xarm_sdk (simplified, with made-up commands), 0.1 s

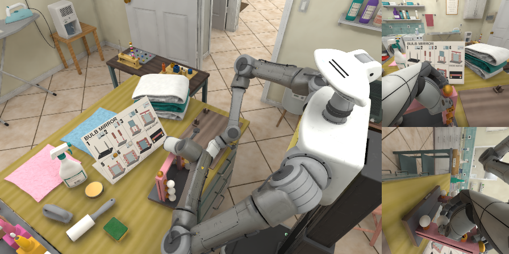R 512 32 121, 79 18 -59, -22 98 0, 22, tips 15 32 134, 27 70 135, 8 71 135, -11 47 60. L 587 51 210, 7 -54 -84, -99 -13 0, 23, tips 15 -30 134, 27 -70 135, 7 -70 135, -12 -47 60. Base. Camera 157 669 1120, 35 -60 -72, -87 -50 -1
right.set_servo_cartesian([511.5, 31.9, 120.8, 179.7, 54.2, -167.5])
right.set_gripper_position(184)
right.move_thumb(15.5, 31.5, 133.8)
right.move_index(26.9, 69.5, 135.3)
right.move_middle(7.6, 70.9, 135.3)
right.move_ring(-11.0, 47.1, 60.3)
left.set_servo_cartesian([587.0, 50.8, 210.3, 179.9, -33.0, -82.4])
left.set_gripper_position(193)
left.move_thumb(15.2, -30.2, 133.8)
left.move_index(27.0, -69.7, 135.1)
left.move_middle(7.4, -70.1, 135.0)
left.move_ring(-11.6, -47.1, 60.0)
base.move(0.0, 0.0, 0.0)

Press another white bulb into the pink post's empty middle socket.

right.set_servo_cartesian([511.8, 32.5, 120.8, 179.5, 54.4, -167.9])
right.set_gripper_position(63)
right.move_thumb(22.4, 73.3, 113.8)
right.move_index(22.8, 47.6, 126.4)
right.move_middle(5.8, 48.8, 125.2)
right.move_ring(-11.0, 46.5, 60.2)
left.set_servo_cartesian([587.3, 50.6, 209.6, 180.1, -32.9, -82.7])
left.set_gripper_position(71)
left.move_thumb(20.2, -73.2, 113.8)
left.move_index(22.2, -47.6, 126.5)
left.move_middle(5.9, -48.5, 125.4)
base.move(0.1, 0.0, 0.0)
